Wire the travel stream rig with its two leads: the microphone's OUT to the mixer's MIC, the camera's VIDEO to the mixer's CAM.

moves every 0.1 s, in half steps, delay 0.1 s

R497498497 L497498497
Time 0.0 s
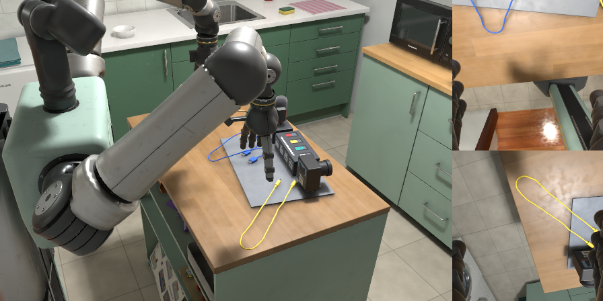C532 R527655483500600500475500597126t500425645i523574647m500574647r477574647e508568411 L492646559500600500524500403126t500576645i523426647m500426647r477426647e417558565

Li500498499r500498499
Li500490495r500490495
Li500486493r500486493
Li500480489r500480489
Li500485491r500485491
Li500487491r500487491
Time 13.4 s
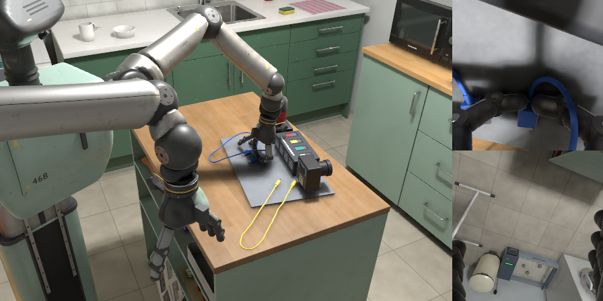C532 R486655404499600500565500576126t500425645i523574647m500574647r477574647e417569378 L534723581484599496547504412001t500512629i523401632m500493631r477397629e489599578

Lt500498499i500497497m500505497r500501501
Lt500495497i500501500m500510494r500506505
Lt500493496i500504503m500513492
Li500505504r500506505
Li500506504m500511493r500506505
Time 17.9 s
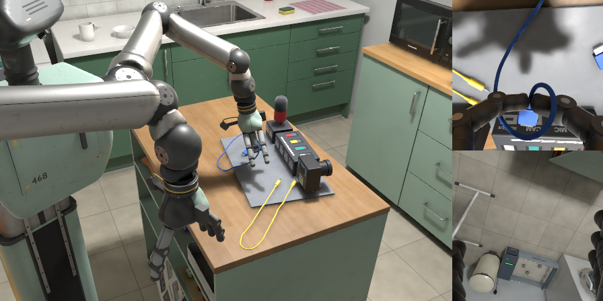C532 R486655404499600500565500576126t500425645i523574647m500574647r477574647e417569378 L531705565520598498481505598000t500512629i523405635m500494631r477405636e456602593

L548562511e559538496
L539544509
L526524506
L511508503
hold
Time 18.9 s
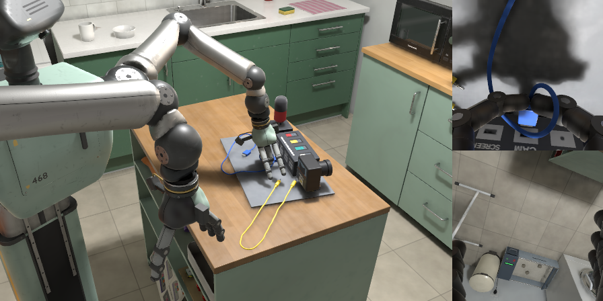C532 R486655404499600500565500576126t500425645i523574647m500574647r477574647e417568378 L542716567521598499476506597000t500512629i523405635m500494631r477405636e466608592

L514498505498496492500
L518498506
L513498503
hold
hold
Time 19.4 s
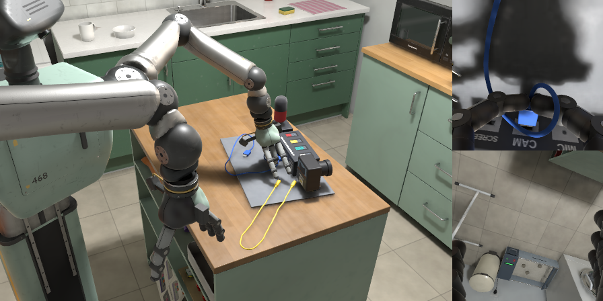C532 R486655404499600500565500576126t500425645i523574647m500574647r477574647e417568377 L545716568524597499475508596000t500512629i523405635m500494631r477405636e466609592

hold
hold
hold
L504498501
L511498503
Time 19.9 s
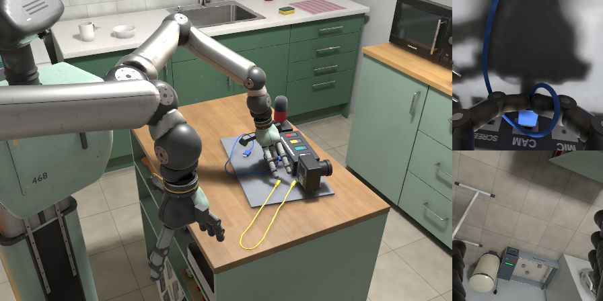C532 R486655404499600500565500576126t500425645i523574647m500574647r477574647e417568377 L546716568525597499475508596000t500512629i523405635m500494631r477405636e467609592

L513498503
L513498501
L519496502t500495498i500501501m500507496r500501500
L525496502t500495497i500502502m500508495r500502501
L523496501
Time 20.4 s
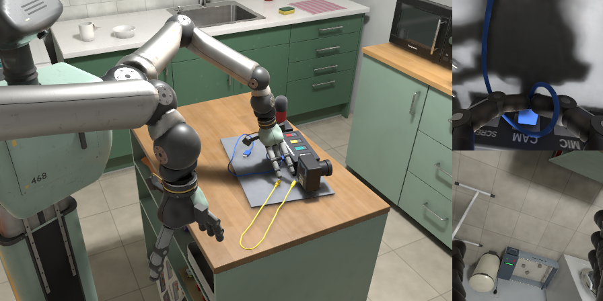C532 R486655404500600500565500576126t500425645i523574647m500574647r477574647e417568378 L549716569524597499474508596000t500512629i523406636m500494631r477407636e470610591

Lt500494497i500503502m500510494r500502502
hold
Lt500493496i500503502m500511493r500503502
L510496500
L502496500t500492496i500503502m500513492r500502501
L494496499t500491495i500503502r500503502
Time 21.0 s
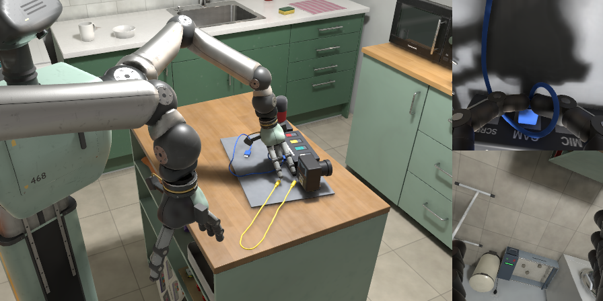C532 R486655404499600500565500576126t500425645i523574647m500574647r477574647e417569378 L549716569524597499474507596000t500512629i523410638m500494631r477410639e470610591

L491496498i500504502m500514491r500503502
hold
Lt500490494i500505503m500515490r500504502
Lt500493497i500506503m500510494r500505503
Lt500493496m500511493
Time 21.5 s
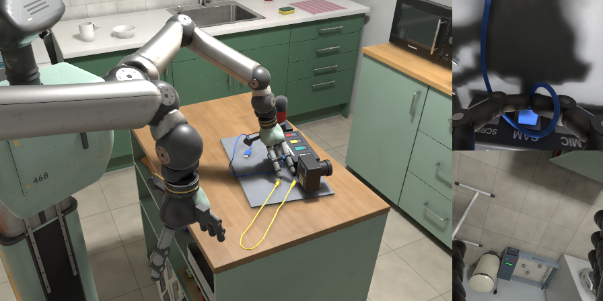C532 R486656404499600500565500576126t500425645i523574647m500574647r477574647e417568377 L549716569525597499475508596000t500512629i523415641m500495631r477414641e469609591

L496496499t500499498i500498499m500503496r500497499
Lt500509500i500486492m500489499r500488492
Lt500517500i500484490m500479499r500484488
L498496500t500518501i500487491m500478500r500487490
Lt500512501i500490492m500486500r500490492
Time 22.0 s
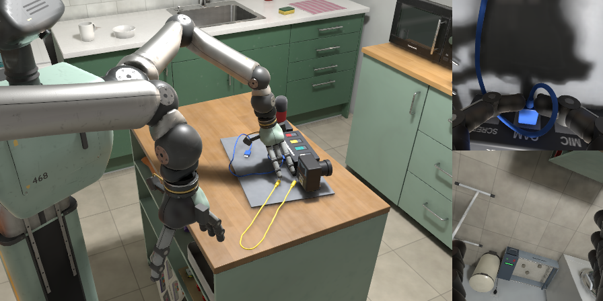C532 R486655404499600500565500576126t500425645i523574647m500574647r477574647e416568377 L549715569524597499475508596014t500518629i523407637m500486630r477407637e469609591

L498498500
L494496501
L491492504
L489488507t500500499
L488484509
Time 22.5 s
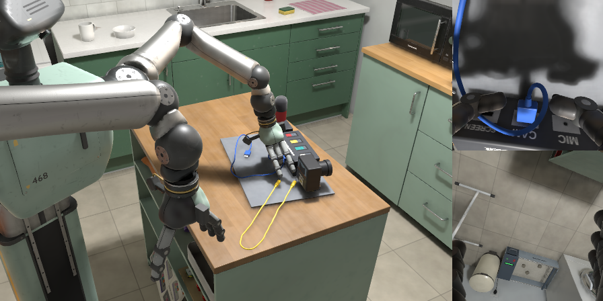C532 R486656404499600500565500576126t500425645i523574647m500574647r477574647e417568377 L548715570525597499475508596040t500530630i523398630m500473630r477397629e468609592

L488476509
L488470509
L487464505
L488458501
L484454492506500509500e507492496
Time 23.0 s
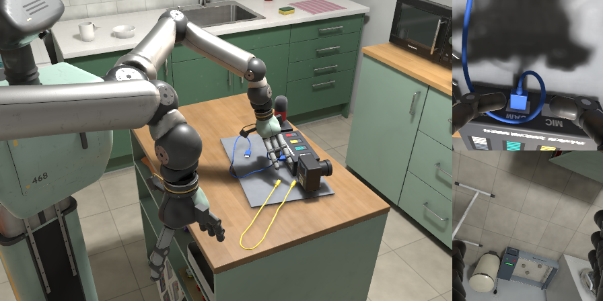C532 R486655404499600500565500576126t500425645i523574647m500574647r477574647e417568378 L545707572525597499475508596040t500530629i523398629m500472630r477397629e462605593

L482454484515500519500
L484462469518500522500e560486477
L484472459518500522500e569484471
L487486464515500519500e563492472
L489494472510500514500e552500477
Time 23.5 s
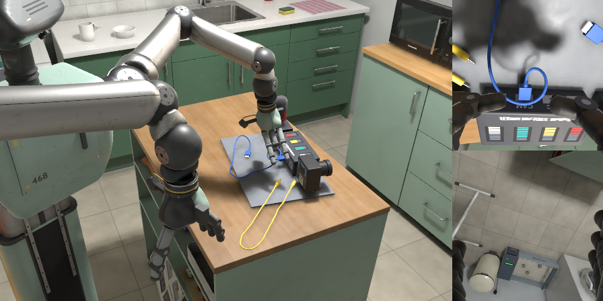C532 R486656404499600500565500576126t500425645i523574647m500574647r477574647e417569378 L541698565509599512475491596040t500530629i523398629m500472630r477397629e474601587

L492498485
hold
L496498499500500502500
L498498499
hold
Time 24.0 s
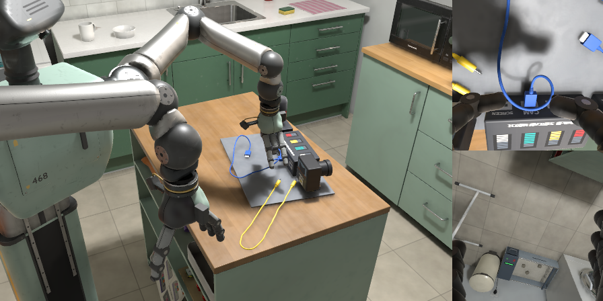C532 R486655404499600500565500576126t500425645i523574647m500574647r477574647e416568378 L540698563503599515476486596040t500530629i523398629m500472630r477397629e478602586

L497498497502496500500t500498500m500501500
L486500487504484501500t500494500m500505500e518496489
L477502473509468504500e537488476
L473504465513454509500m500505500e554496468
L473506465514448513500m500505500e561502462
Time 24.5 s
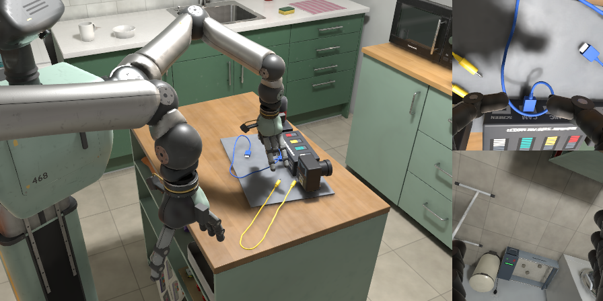C532 R486655404499600500565500576126t500425645i523574647m500574647r477574647e417568378 L537698559498598520460481590031t500525629i523398629m500476630r477397629e485600582

L476504471512450514500t500498500m500505500e556494459
L477504475509452512500t500498500e550488459
L477502473509452512500t500497500e544486460
L472504468508448515500t500499500m500500501e545494458
L471512466506454515500t500498499i500501501m500504499r500501501e538502464
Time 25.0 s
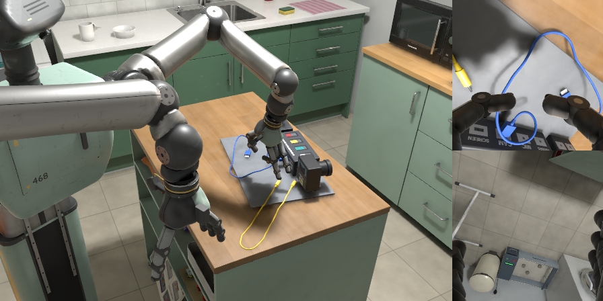C532 R486655404499600500565500576126t500425645i523574647m500574647r477574647e417568378 L530700551475594523427466559023t500523629i523398629m500482630r477397629e498597571

L474530471502470510500t500499500i500500499m500501500r500500501e530506472
L481542480501484504500t500499500e525504475
L489542490t500498500i500499499e521504478
L495532497e517504484
L496520501r500499499e511500487
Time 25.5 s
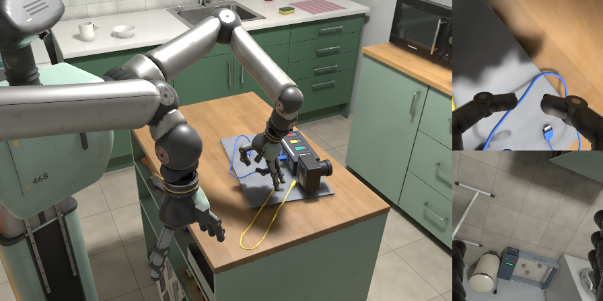C532 R486656404499600500565500576126t500425645i523574647m500574647r477574647e416568378 L526709545464591519419459543020t500521629i523397629m500483630r477398630e504598564

L490510500m500499500e504490491
L474504502e497484495
L459498502
L447496503
L457492502500500498500
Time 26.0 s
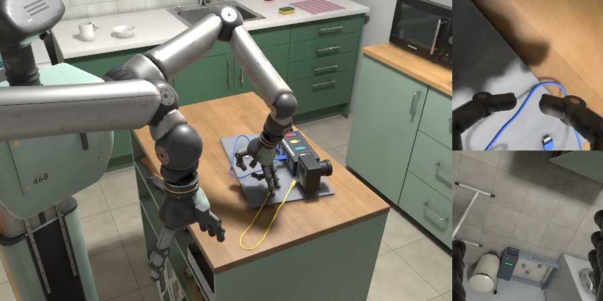C532 R486656404499600500565500576126t500425645i523574647m500574647r477574647e416569378 L520712546464591519419460543020t500520629i523397629m500482630r477399630e502593564

L489484499501500494500
L520484491500502484500
L540498486497504470500
L546510487496504460500
L544514487498502457500r500498498
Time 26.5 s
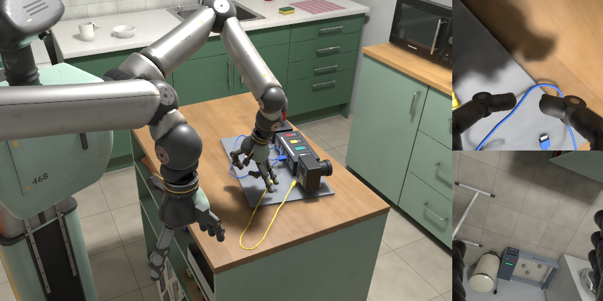C532 R486656404499600500565500576126t500425645i523574647m500574647r477574647e417569378 L523711544481596518414474545020t500520629i523397629m500482630r477399630e497588567

L544516487498502457500
L546518485498504459500
L538520487499504469500
L521522493
L506518499
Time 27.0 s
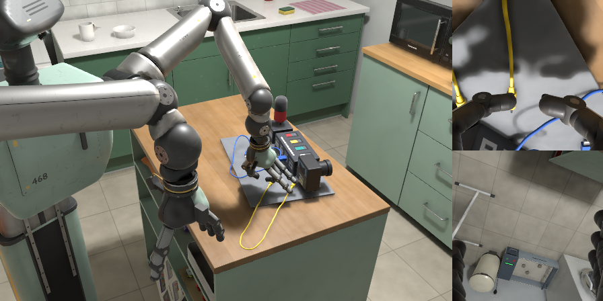C532 R486655404499600500565500576126t500425645i523574647m500574647r477574647e416569378 L535715540512598517412503547020t500520629i523397629m500482630r477399631e496590569

hold
hold
hold
hold
L505500505500508498500
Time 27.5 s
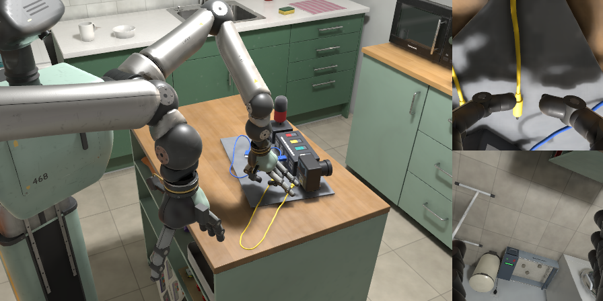C532 R486655404499600500565500576126t500425645i523574647m500574647r477574647e416569378 L536718540514598516412504547020t500520629i523397629m500482630r477399631e497592569

L513504509500514498500
L513504511500516500500
L511504510500516500500
L506510507500510500500
L500514502500504500500
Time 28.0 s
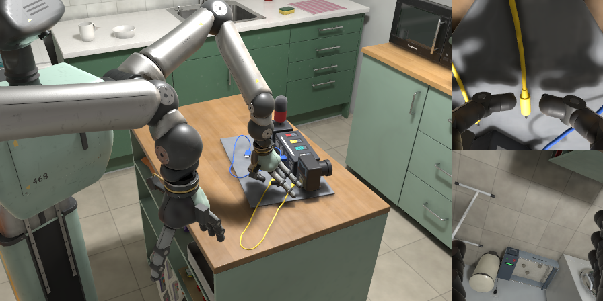C532 R486655404499600500565500576126t500425645i523574647m500574647r477574647e416569378 L539719542516598515418505557020t500520629i523397629m500482630r477399631e496592569

L498516499
L498512499
L496506501
hold
hold
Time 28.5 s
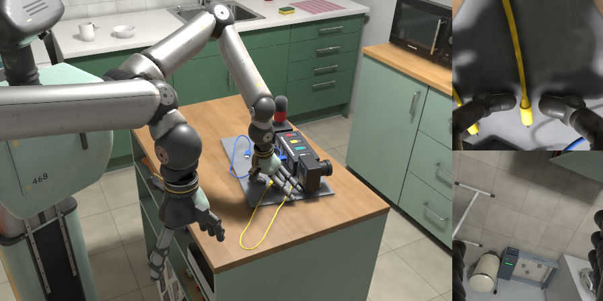C532 R486655404499600500565500576126t500425645i523574647m500574647r477574647e416569378 L540723542516598514419505558020t500519628i523397629m500482630r477399631e498595570

hold
L498500500t500498501m500503500r500498498
L499500502t500496501m500505500
hold
Lt500497501m500505500
Lt500497501m500505500
Lm500505500
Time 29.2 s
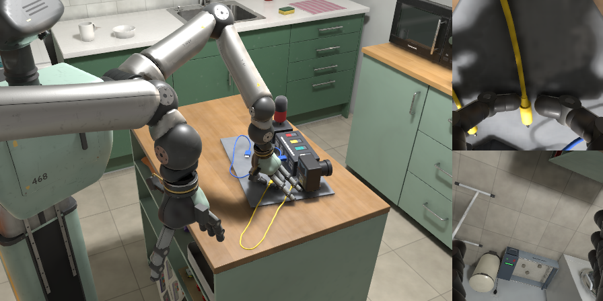C532 R486655404499600500565500576126t500425645i523574647m500574647r477574647e417569378 L539723542516598514419504558011t500515628i523397629m500487630r477400631e498595570

Lt500497501m500505500
Lt500500501m500500501
Lt500499499i500501501m500504498r500499499
Lt500497498i500506505m500508495r500502501
Lt500494497m500511493r500505504
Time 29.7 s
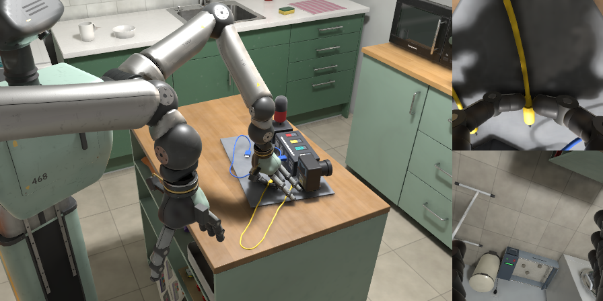C532 R486655404499600500565500576126t500425645i523574647m500574647r477574647e417569378 L540723542516598514419505558005t500514628i523397629m500491631r477400631e498595570

Li500506505r500506505
Lt500493497i500506505m500511494r500505504
Li500506505r500503502
Li500506505r500503502
L498498500t500491496i500506505m500513493
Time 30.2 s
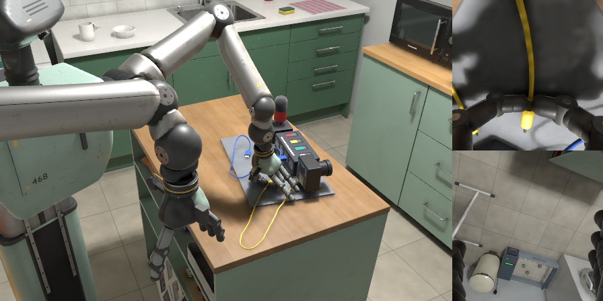C532 R486655404499600500565500576126t500425645i523574647m500574647r477574647e417569378 L540723542516598514419505558001t500512628i523401633m500494629r477409639e497594570

L496490501t500489494m500516490r500502501
L496482501t500488493i500507505m500517489r500503501
L498474500t500490494i500508506m500515491r500503502e498480492
L498472499t500493497i500506504m500510495r500505503
L496480499t500495498i500505503m500508496r500506503
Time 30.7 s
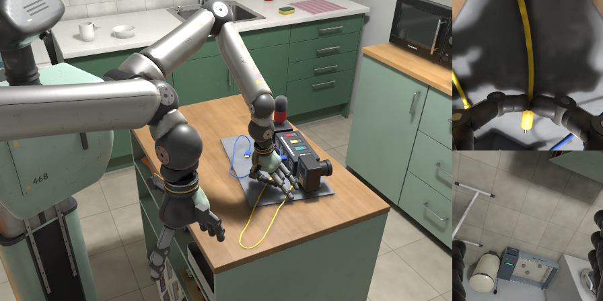C532 R486655404499600500565500576126t500425645i523574647m500574647r477574647e416568378 L540719542516598514419505558000t500511628i523409639m500494630r477413641e496590568

Li500502501r500502501
Lt500496498m500505497
Lr500498498
L496492501i500499499r500497498
L491470498i500498499r500496497
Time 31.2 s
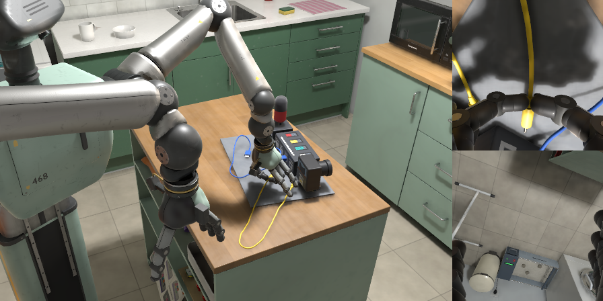C532 R486655404499600500565500576126t500425645i523574647m500574647r477574647e417568378 L540718542516598514419505558001t500512629i523412640m500494630r477416643e496589568

L483448498498504499500
L473434515490516494500i500499499r500496498
L467436535483528488500i500497498
L467456558474538486500r500497499
L470480571468546485500i500498498r500498499
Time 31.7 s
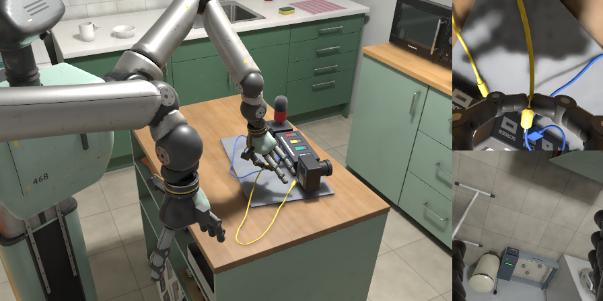C532 R486655404499600500565500576126t500425645i523574647m500574647r477574647e416568378 L534704547523597502429515569001t500512629i523408638m500493630r477410639e476572571

L475492576466548488500i500496497r500498498
L477496576465548490500i500497497r500496497
L480502577463548493500i500499499r500497498
L483510580468544496500i500499499
L496526577477530497500i500500499r500499499
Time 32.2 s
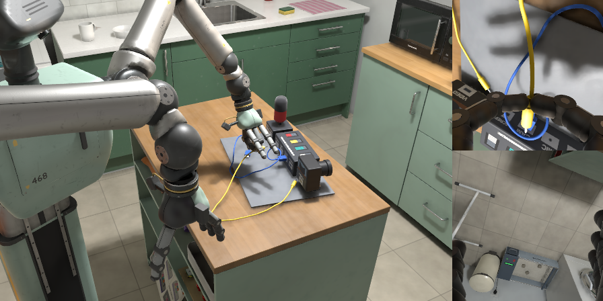C532 R486655404499600500565500576126t500425645i523574647m500574647r477574647e417569378 L529702564525590464462543582001t500512629i523406636m500493631r477406636e464575579

L515540568487518499500i500501500m500506497r500498499
L534548547i500501501m500507496r500499499
L544544526i500502502r500502501
L534528504m500506497r500502501
L520512491i500503502r500503502
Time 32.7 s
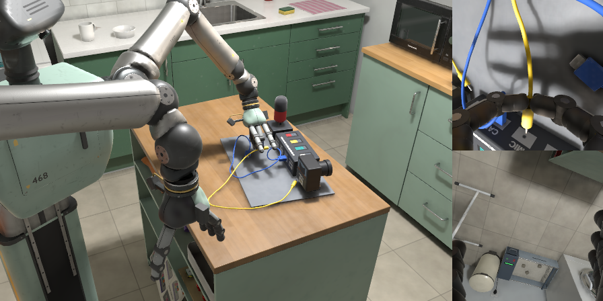C532 R486656404499600500565500576126t500425645i523574647m500574647r477574647e417569377 L537714579519585450476553581000t500512629i523407636m500493631r477406636e474594585

L508502492i500504503r500505503
Li500503502r500504503
hold
hold
hold
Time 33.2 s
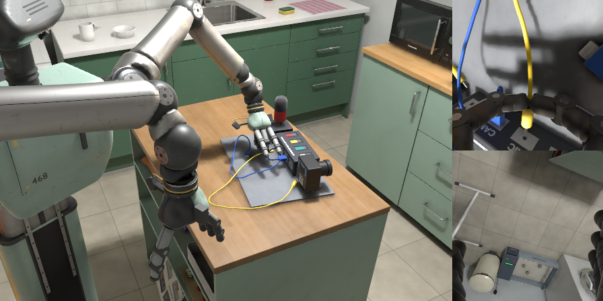C532 R486655404499600500565500576126t500425645i523574647m500574647r477574647e416569377 L539715578519585451476553582000t500511629i523411639m500493631r477410639e475594585

L504502499500502498500
L508504500500504498500
L511504501500504498500
L511500503
hold
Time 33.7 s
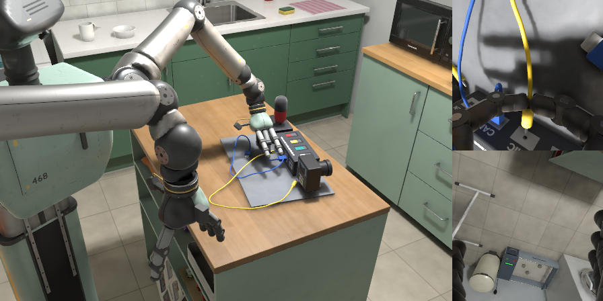C532 R486655404499600500565500576126t500425645i523574647m500574647r477574647e416569378 L541716579519585450478553582000t500511629i523411639m500493631r477411639e477597585

hold
L498498499
hold
hold
L504498501
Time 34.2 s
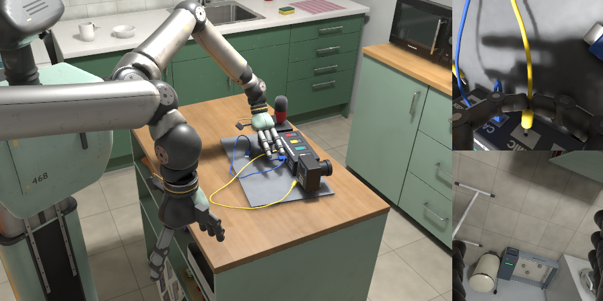C532 R486655404499600500565500576126t500425645i523574647m500574647r477574647e416569377 L542716579519585450478553582000t500511629i523411639m500493631r477411639e477597585

L511498503
L515498502
L515498502
L522494505r500500499
L524492506t500496498m500507496
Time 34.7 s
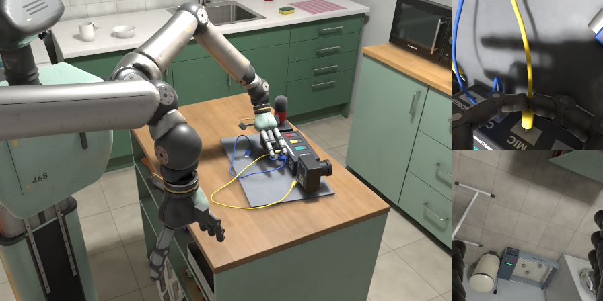C532 R486655404499600500565500576126t500425645i523574647m500574647r477574647e417569378 L545716579519585450478553582000t500511629i523411639m500493631r477411639e479599584

L522494505m500508495
Lt500495497
Lt500494497m500509495
Lm500510494r500500501
L508496500t500493496m500511493
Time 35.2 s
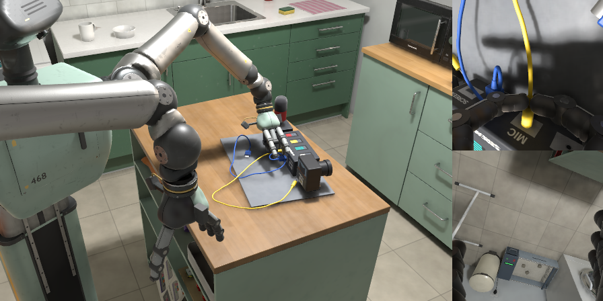C532 R486655404499600500565500576126t500425645i523574647m500574647r477574647e417569378 L546716580518585450477553582000t500511629i523411639m500494631r477411639e480600584

L502496500i500501500r500501501
L493498498t500492495i500501501m500512492r500502501
L493498498
Lt500491495i500502501m500514491r500502501
L493496498
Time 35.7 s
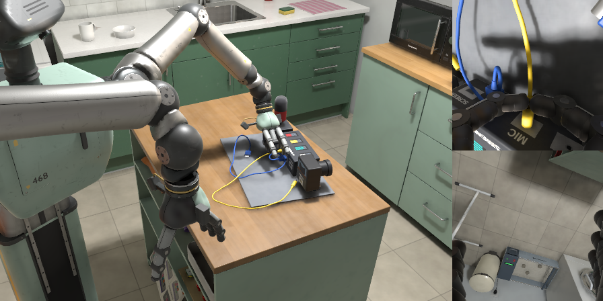C532 R486656404499600500565500576126t500425645i523574647m500574647r477574647e417569378 L546716580519585450478553582000t500511629i523411640m500494631r477412640e479599584

Li500503501r500504502
Lt500491494i500503502m500515490r500505503
L496496499t500495496i500498499m500509493r500499499
Lt500503499i500489493m500497497r500489493
Lt500508501i500487491m500489499r500484489
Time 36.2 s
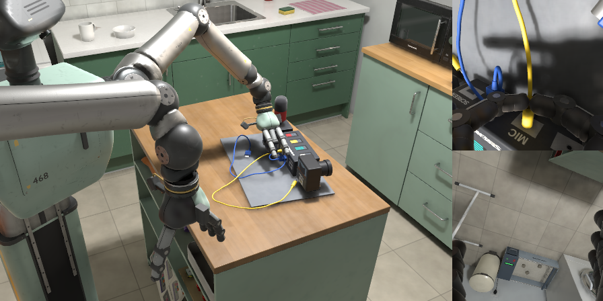C532 R486656404499600500565500576126t500425645i523574647m500574647r477574647e416569377 L546716580519585450478553582000t500511629i523414641m500494631r477415641e479599584

L496496501t500509501i500487491m500488500r500485489
L497490505i500491493r500491494
L496482507t500503500r500495496
L490462509
L483442506504496501500
